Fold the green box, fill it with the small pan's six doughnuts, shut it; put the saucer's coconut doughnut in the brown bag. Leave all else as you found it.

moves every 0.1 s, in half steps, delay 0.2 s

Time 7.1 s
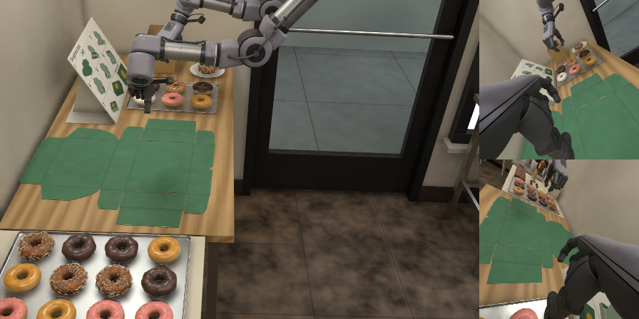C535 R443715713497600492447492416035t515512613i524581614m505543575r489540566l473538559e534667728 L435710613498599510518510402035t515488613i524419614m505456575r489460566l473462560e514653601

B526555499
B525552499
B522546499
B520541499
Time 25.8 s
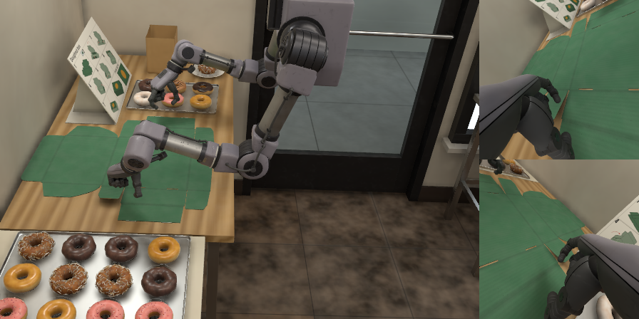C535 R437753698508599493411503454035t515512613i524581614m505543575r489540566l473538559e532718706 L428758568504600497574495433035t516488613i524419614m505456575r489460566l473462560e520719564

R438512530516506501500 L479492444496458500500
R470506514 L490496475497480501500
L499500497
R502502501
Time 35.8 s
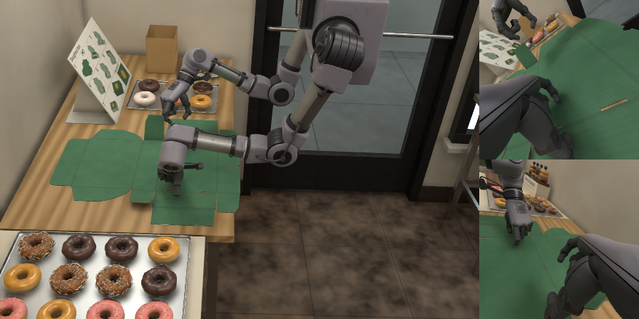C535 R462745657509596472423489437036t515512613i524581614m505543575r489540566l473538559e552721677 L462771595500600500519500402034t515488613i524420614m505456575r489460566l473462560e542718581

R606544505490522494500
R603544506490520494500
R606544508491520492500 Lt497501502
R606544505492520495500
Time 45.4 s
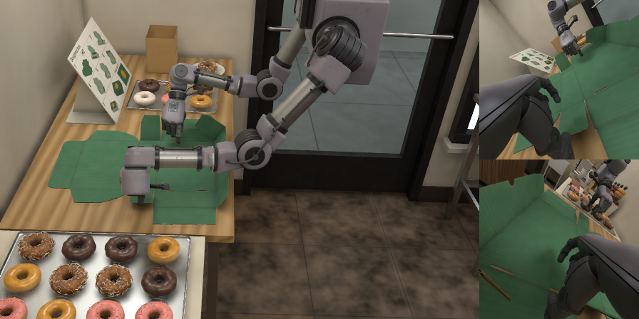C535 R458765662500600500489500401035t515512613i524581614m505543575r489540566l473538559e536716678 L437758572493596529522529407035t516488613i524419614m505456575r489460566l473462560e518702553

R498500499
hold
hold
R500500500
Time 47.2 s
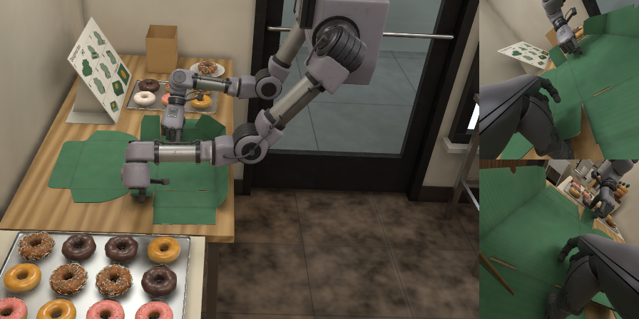C535 R457771662500600500489500401035t516512612i524581613m505543575r489540566l473538559e535716679 L436761583495598518522519404035t516488613i524419614m505456575r489460566l473462560e518705565

Rt498500502 L491468551495484492500
Ri500501502 L491480551501476491500
L489490550503472492500
L488498549503470492500
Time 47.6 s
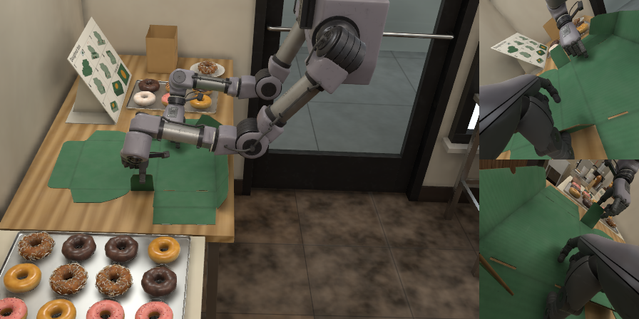C535 R457771662500600500489500401035t516512613i524580614m505543575r489540566l473538559e535716679 L435754593499599511531511406035t516488613i524419614m505456575r489460566l473462560e519706575

L489506547504468493500
L490514546504466493500
L491522540505466492500t499500501
Ri500502501 L490524534504470493500
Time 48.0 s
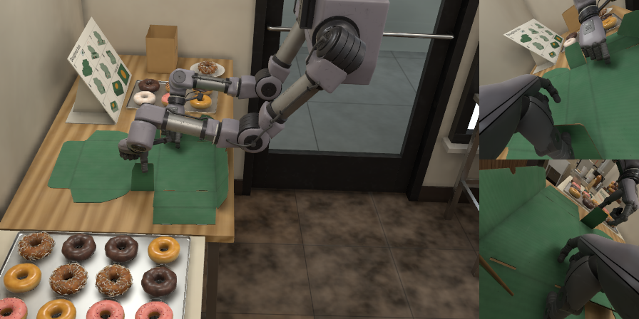C535 R457771662500600500489500401035t516512613i524580614m505543575r489540566l473538559e535716679 L432754604502599514553511416035t516488613i524419614m505456575r489460566l473462560e522707584

Rt497500501 L494526525505476496500
L498506511504484498500
L504464490500500500500
L506430480499510502500t501500499
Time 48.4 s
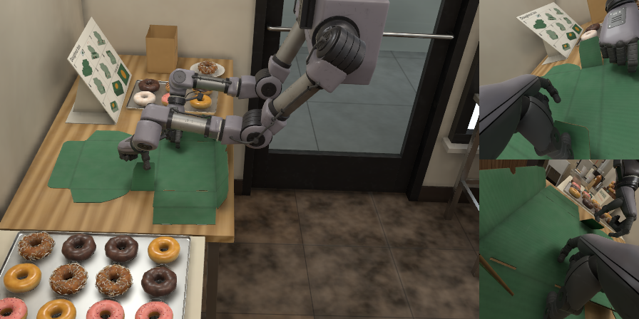C535 R457771662500600500489500401035t516512613i524581614m505543575r489540566l473538559e535716679 L431759611504598518570510429035t515488613i524419614m505456575r489460566l473462560e524707588

L506420473499514502500
L523432472
L554454471502500497500
Ri500502502 L585480471504492493500
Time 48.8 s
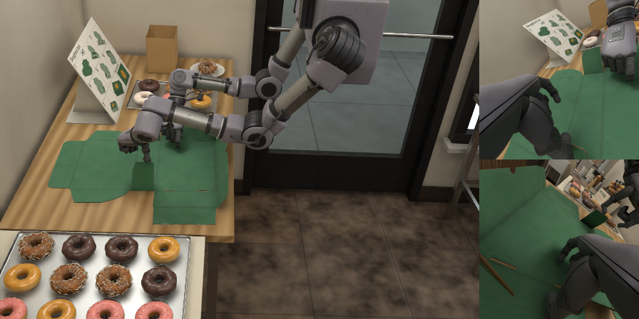C535 R457771662500600500488500401035t516512613i524581614m505543575r489540566l473538559e535716679 L432744607504598517565511425035t515488613i524419614m505456575r489460566l473462560e524708586

Rt497500502 L602492470507488493500
L608496469508484491500
L609498467506484490500
Rt496499501 L608504464508486491500
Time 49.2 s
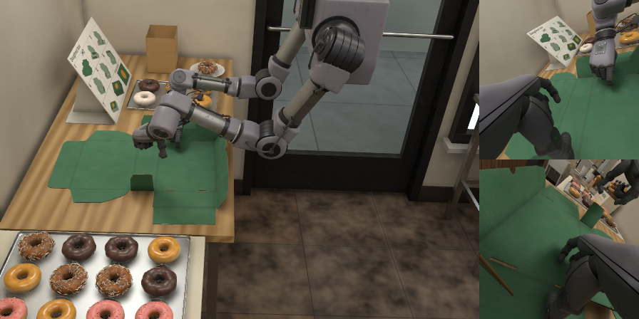C535 R457771662500600500488500401035t516512613i524581614m505543575r489540566l473538559e535716679 L451740601506597522571511430035t515488613i524419614m505456575r489460566l473462560e542717584

L607512462508486491500
L606518456507486493500
L604520455509486494500
L606520453509486494500
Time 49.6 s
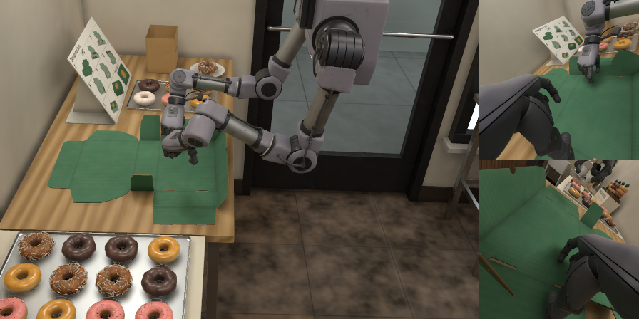C535 R457771662500600500488500401035t515512613i524580614m505543575r489540566l473538559e535716679 L473741593508596527579510440035t515488613i524419614m505456575r489460566l473462560e566723575

L604518455507486493500
L584514465506488494500
Rt497499501 L542508482
Ri500503501
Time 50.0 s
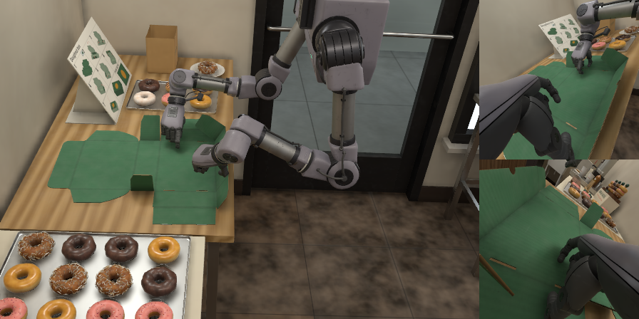C535 R457771662500600499488499401035t515512613i524580614m505543575r489540566l473538559e535716679 L496745584509594533586510450035t515488613i524419614m505456575r489460566l473462560e592719555

L499500502
hold
L503510499
L506532499
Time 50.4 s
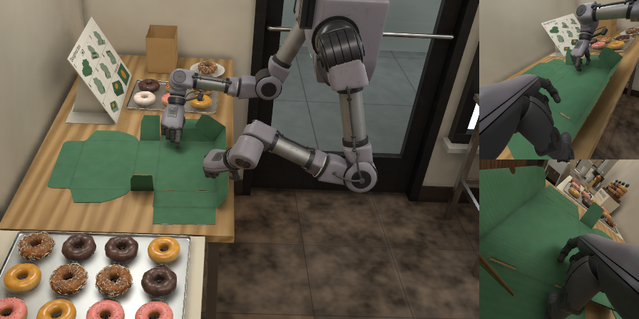C535 R457771662500600500488500401035t515512613i524581614m505543575r489540566l473538559e535716679 L499745583509593534587510451035t515488613i524419614m505456575r489460566l473462560e594718554

L507550500
L509556501
L507556500
L507556500
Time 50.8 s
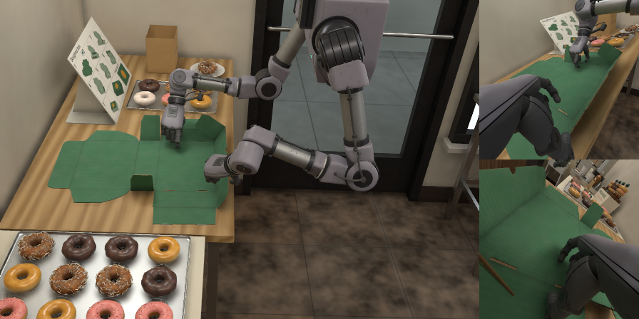C535 R457771662500600500488500401035t515512613i524581614m505543575r489540566l473538559e535716679 L500753583509593535587510451035t515488613i524419614m505456575r489460566l473462560e596718556

Rt498498501i500503501 L492538497
L463498491
L435474490502502501500
L426476498506510502500
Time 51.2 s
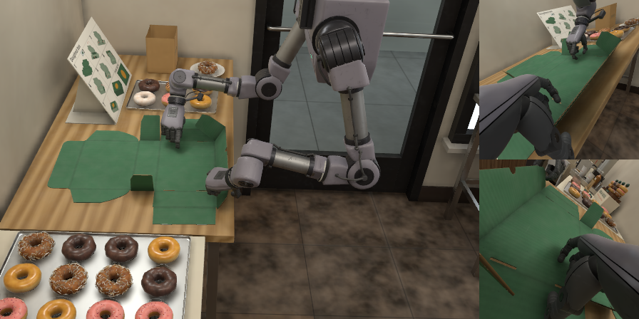C535 R457771662500600500488500401035t515513613i524581614m505543575r489540566l473538559e535716679 L499762583509593535587510451035t515488613i524419614m505456575r489460566l473462560e593719557

L425482514511514502500
Rt498498502i500503502 L430484529512514503500
L442486543511514502500
L455488559511516502500
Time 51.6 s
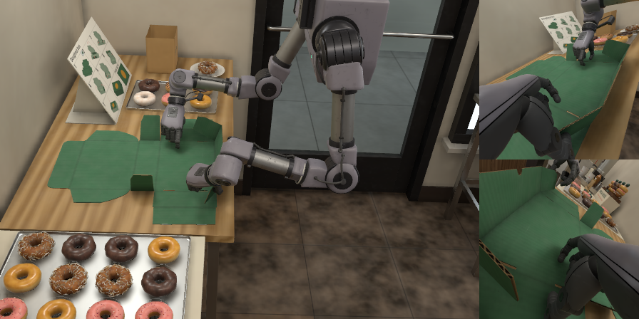C535 R457771662500600500488500401035t515512612i524581614m505543575r489540566l473538559e535716679 L483757584511591539583514445035t516488613i524419614m505456575r489460566l473462560e575722557

L469492571511516502500
L488496575511514502500
L501500569509512501500t499499501
Rt498498501 L510502559509510501500
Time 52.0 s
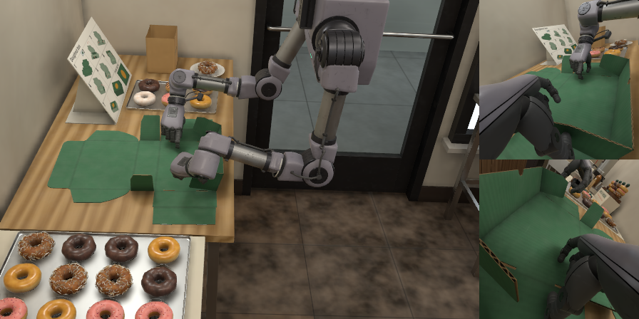C535 R457771662500600500488500401035t515512613i524581614m505543575r489540566l473538559e535716678 L474755598514588545575520437035t516488613i524419614m505456575r489460566l473462560e564723570

L508484536507508500500
L492446502
R504512509 L477424473499508502500
R503504525497500501500 L478432453492516509500t501500499
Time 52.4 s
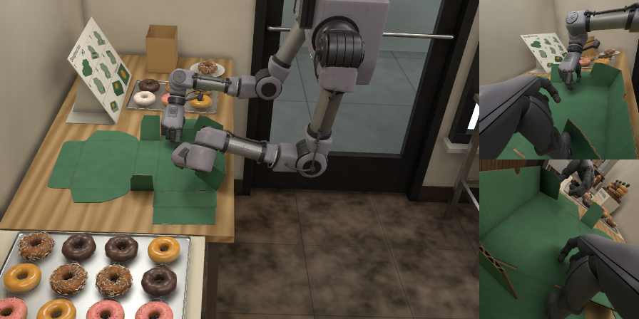C535 R457771662500600500488500401035t515512613i524581614m505543575r489540566l473538559e535716679 L476752609517585549571524434035t515488613i524419614m505456575r489460566l473462560e562722576

R503492552494500501500 L484456440482526517500
R502478575492500502500t500497501 L490480430472536525500
R501466584489500502500t501499500i500498499 L490492418469540530500
R500466583489500502500t502501499i500497499 L489500413469540530500
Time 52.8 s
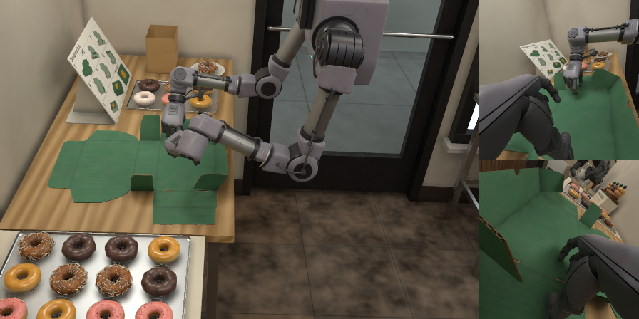C535 R457769669500600497488497401038t513511614i524584616m505543575r489540566l473538559e536716688 L471740597515591538558523422035t515487613i524419614m505456575r489460566l473462560e552721565

R503478578491500499500 L490514411472534525500
R502492572 L491536409482522517500
R503502566 L491554409491514511500
R505508555 L493562415493510507500
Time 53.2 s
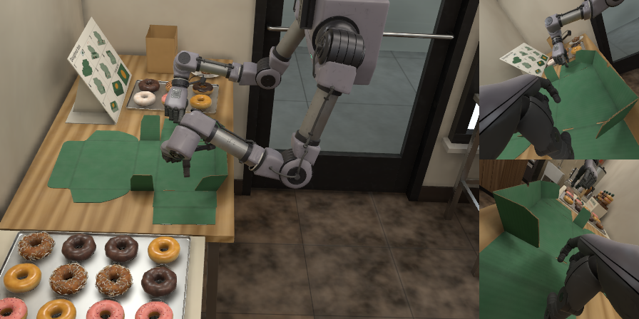C535 R458763687499600490488490401036t515512613i524581615m505543575r489540566l473538559e536714705 L468742577502599515530513406035t515488613i524419614m505456575r489460566l473462560e549717550

R504506550 L495574430494508506500
R500506538 L498590451
R499506521 L500582474499500502500
L503546488
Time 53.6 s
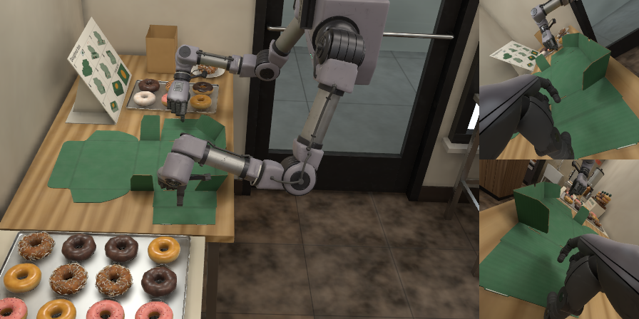C535 R458764698499599490488490401036t515512613i524581615m505543575r489540566l473538559e536711712 L467757560498599511523511403035t515488613i524419614m505456575r489460566l473462560e549714542

hold
L500500500
R500500500
R500508500 L499508502
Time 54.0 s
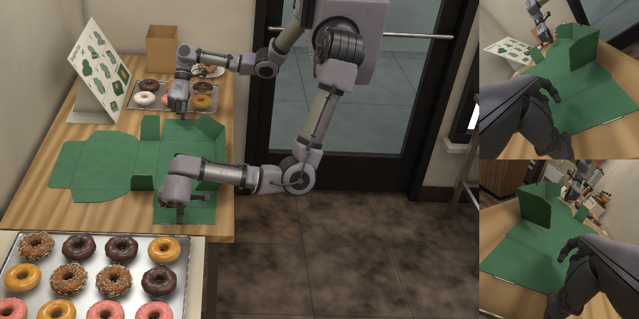C535 R458765700499599490488490401036t515512613i524581615m505543575r489540566l473538559e536711713 L467765558498599511523511403035t515488613i524419614m505456575r489460566l473462560e549715543

R501524498 L501522503
R499532497 L501530503
R499526497 L501526503
R499514494 L500516507
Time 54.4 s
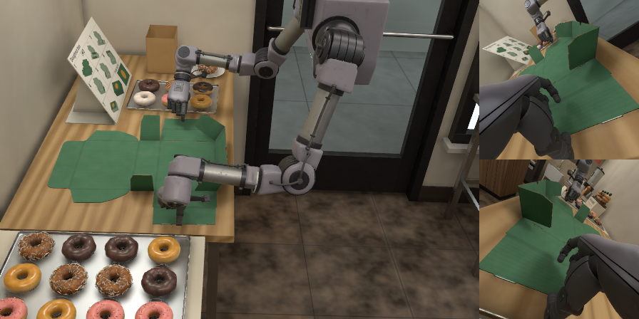C535 R458768700499599490488490401036t515512613i524581615m505543575r489540566l473538559e535711711 L467768558498599510523511403035t515488613i524419614m505456575r489460566l473462560e548715544

R502506485 L500506514
R504504479 L502504520
R504504479 L502504520t500501501
R504504483 L501504517
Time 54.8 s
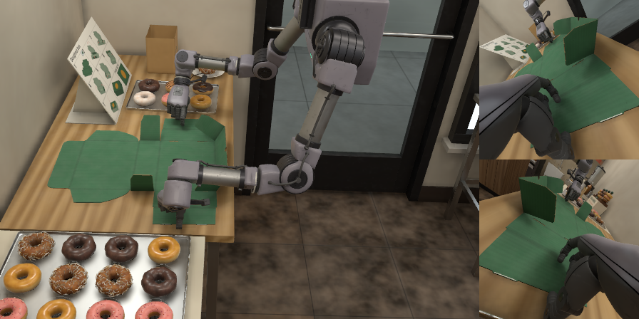C535 R458770698499600490488490401036t515511613i524581615m505543575r489540566l473538559e535712710 L466771560497599510523510403035t516488612i524419614m505456575r489460566l473462560e548716547

R504504486t500504500 L503504514t500497500
R503502488t500505499 L502502511
R502498489t500506499 L504498509t500494499
R504492490t501507498 L502492508
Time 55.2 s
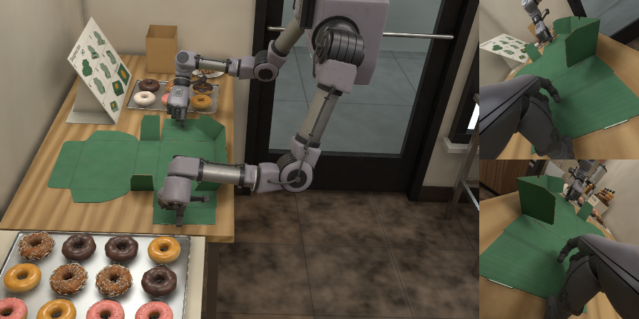C535 R458770697499600491489491401040t515508614i524581615m505543575r489540566l473538559e535712709 L466770561498600509523509403039t515492614i524419614m505456575r489460566l473462560e548716548

R503486492t502508497 L500486507t502493498
R500480493497500501500t502509497 L498480506t502492497
R498476492t502509496 L499474509t503491497
R501478491t502509496 L499476509t502491496
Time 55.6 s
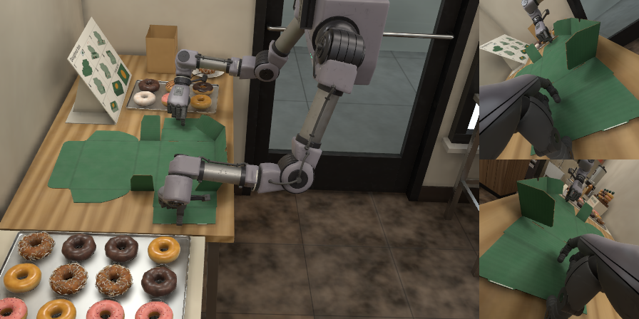C535 R458768697499600491489491401039t514509614i524581615m505543575r489540566l473538559e536712710 L467768561498600509523509403039t514492615i524419614m505456575r489460566l473462560e549716547

R502488489t502508496 Lt502491496
Lt502492496
L501500510
hold
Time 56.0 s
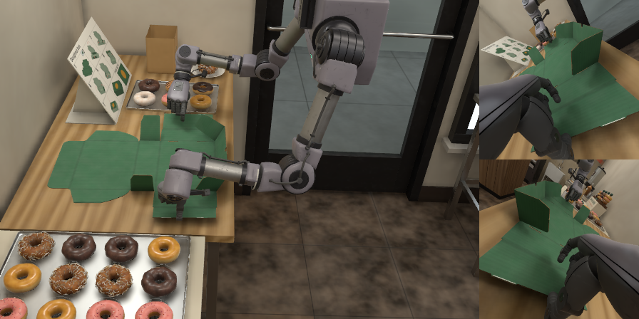C535 R458764697499600491489491401035t515512613i524581615m505543575r489540566l473538559e536712711 L467764561498600509523509403036t515489613i524419614m505456575r489460566l473462560e549716546

R502494485 L500492514t502493497
R502476478t502506498 L500474522
R502466468 L500464533
R504464460 L500464540503498499500
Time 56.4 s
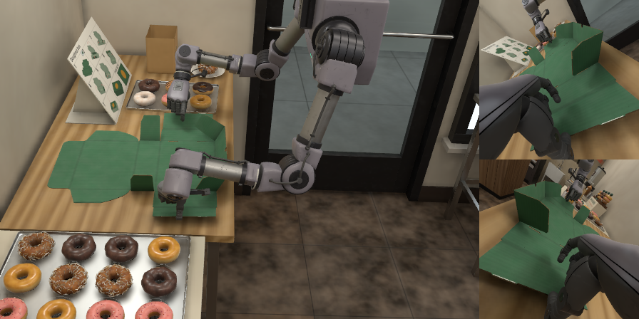C535 R458762696499600491489491401035t515512612i524581615m505543575r489540566l473538559e537712710 L467762562498600509523509403035t515488612i524419614m505456575r489460566l473462560e549716546

R506468454t501506499 L499470547t502494499
R504474457t499498502 L498472544t500500501
R500480455t499495502 L495478544t499505503
R502486452t499495502 L496486547
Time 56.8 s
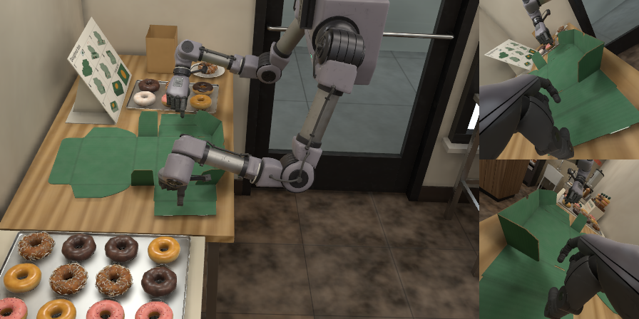C535 R459755688499600490489490401030t517518610i524581615m505543575r489540566l473538559e538714706 L467755570498599510524510403029t517482610i524419614m505456575r489460566l473462560e549718552

R505490451 L497490550t499504502
R505490456 L497488546
R501484472 L497484527
R500476504 L500478496
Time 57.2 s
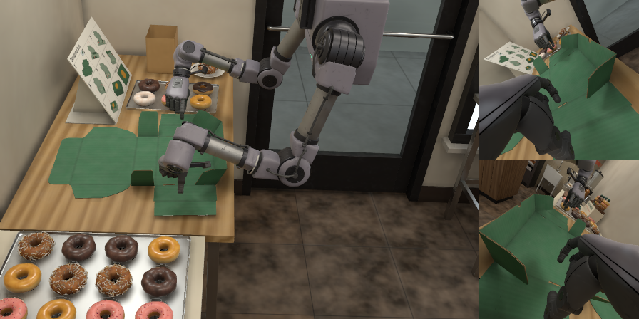C535 R459752678499599490489490401035t516513613i524581615m505543575r489540566l473538559e538716697 L466752581498599510524510403034t516487613i524419614m505456575r489460566l473462560e547719562

R497480534 L503480466
R497492557 L503492443
R495508571 L505508429
R494520572 L506522428
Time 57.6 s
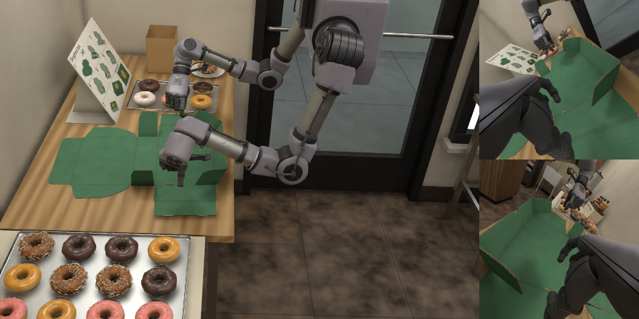C535 R459748680499600490489490401035t516512613i524581615m505543575r489540566l473538559e538715703 L466748578498599510524510403035t516488613i524419614m505456575r489460566l473462560e547718555

R496522554 L504522446
R498512529 L502512471
hold
hold
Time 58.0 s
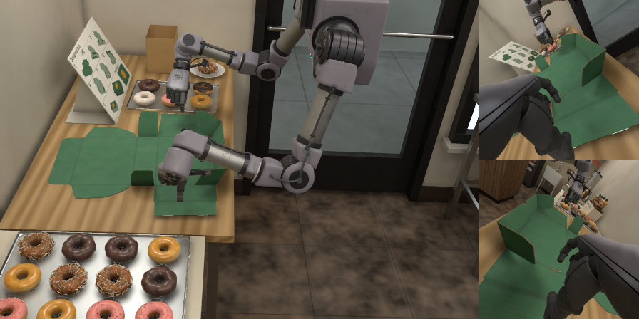C535 R458751693499599490489490401035t516512613i524581615m505543575r489540566l473538559e537712712 L467751565498599510524510403035t516488613i524419614m505456575r489460566l473462560e549715544

hold
R531516503 L495504492
R560532507 L491508485500502500500
R572540510 L493510481
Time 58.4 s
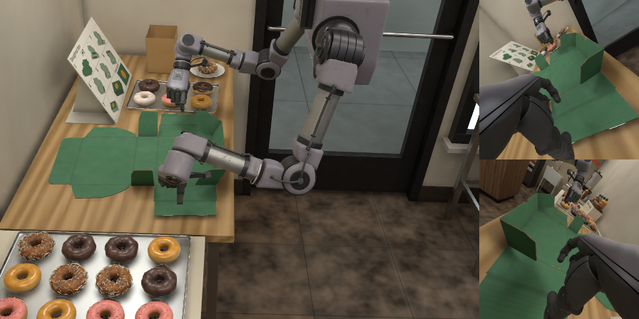C535 R460752694499599490489490401035t516512613i524581615m505543575r489540566l473538559e540713713 L466752564498599510524510403035t516488613i524419614m505456575r489460566l473462560e549715544

R569536511 L492510483500502500500
R555528499 L489508484499502502500
R541520488 L491508485499502502500
R523512475 L492508483500502500500
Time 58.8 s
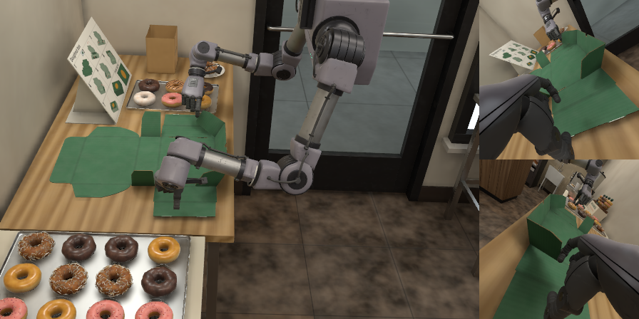C535 R475760696499600490489490401035t516512613i524581614m505543575r489540566l473538559e555715718 L464754560498599510522511403035t516488613i524419614m505456575r489460566l473462560e546714542

R509504468 L492506486
R502500463 L491506487
R502498463 L493506488500502500500
R504500464 L494506487
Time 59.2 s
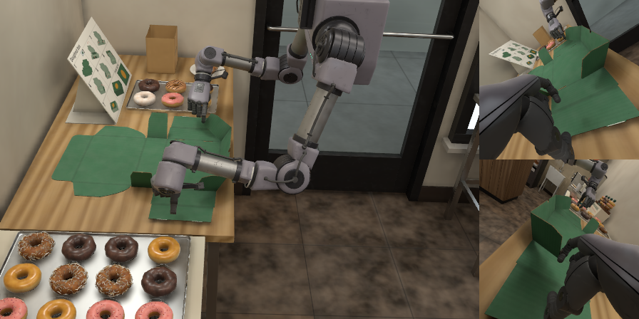C535 R478761689499599490489490401035t516512613i524581614m505543575r489540566l473538559e558717713 L462755557498599511521511403035t516488613i524419614m505456575r489460566l473462560e544712541

R504500472 L494506487
R494496513
R480494554 L498504499
R453500563 L500514504
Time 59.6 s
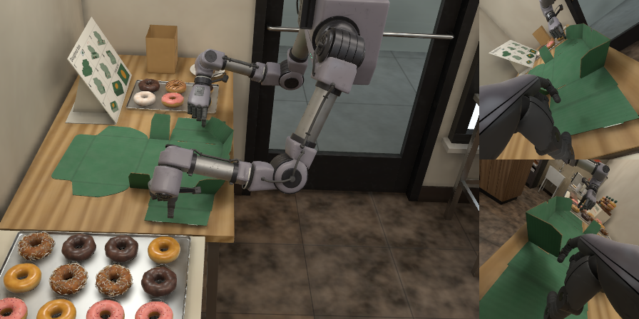C535 R478761685499599490489490401035t516512613i524581614m505543575r489540566l473538559e558718710 L461756554498599511520511403035t516488613i524419614m505456575r489460566l473462560e542711540

R429510548500504500500 L499526502
R416514532500506500500 L499532497
R416516527500504500500 L500532500
R449510517 L500520500
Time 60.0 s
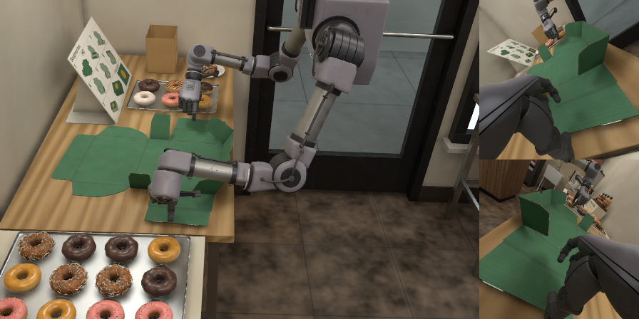C535 R464763696499599489486489402035t516512613i524581614m505543575r489540566l473538559e544714714 L461761554498599511520511403035t516488613i524419614m505456575r489460566l473462560e542712542

R482502505 L500508500
R501502498502502501500
hold
hold
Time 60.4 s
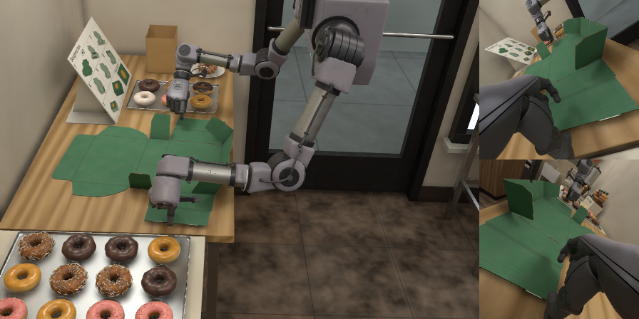C535 R458764698499599490485490402035t516512613i524581614m505543575r489540566l473538559e536711712 L461764555498599511520511403035t516488613i524419614m505456575r489460566l473462560e542712543

hold
hold
R528506504500504500500 L501504506500506500500
R553512506500510500500 L501508510500512500500
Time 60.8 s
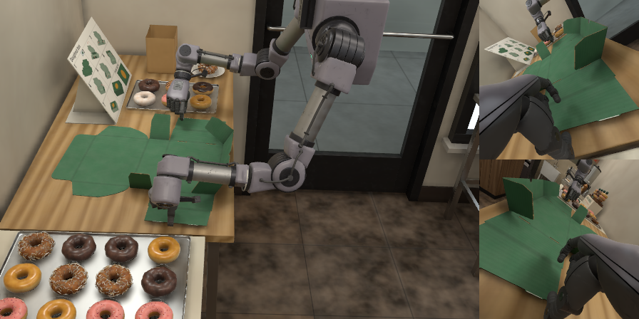C535 R458764698499599490485490402035t516512613i524581614m505543575r489540566l473538559e537712712 L461764555498599511520511403035t516488613i524419614m505456575r489460566l473462560e542712543

R565518506500512500500 L505512515500512500500
R553518503499510502500 L502514511500510500500
R531520500499506502500 L498518506
R508522498 L500520504
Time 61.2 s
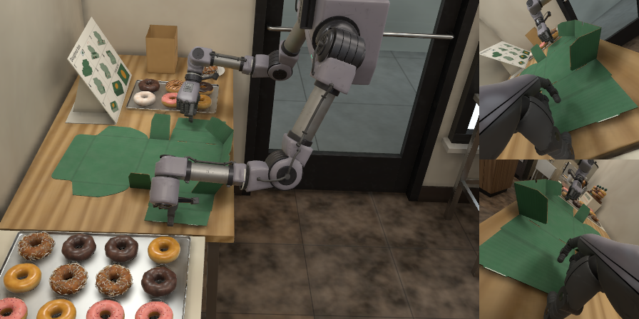C535 R469767699498599490478490403035t516512613i524581614m505543575r489540566l473538559e552715717 L462766557499599511512511401035t516488613i524419614m505456575r489460566l473462560e539712545

R499514490 L501514510
R500504486 L501504513
R499500487 L500500514
R499500487 L500500512
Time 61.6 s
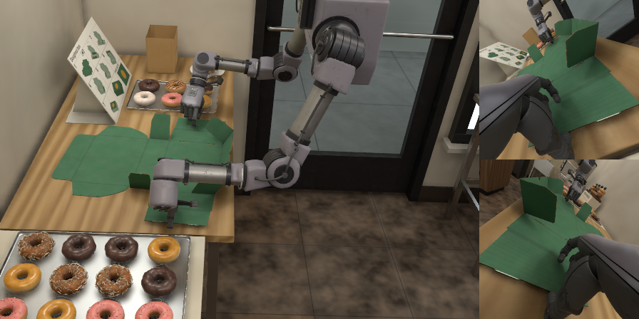C535 R470770698497599490477490403035t516512613i524581614m505543575r489540566l473538559e553716716 L462769559499599511511511401035t516488613i524419614m505456575r489460566l473462560e539713547

hold
L500500504t500497499
Rt500503499
Rt500504499 Lt500496499
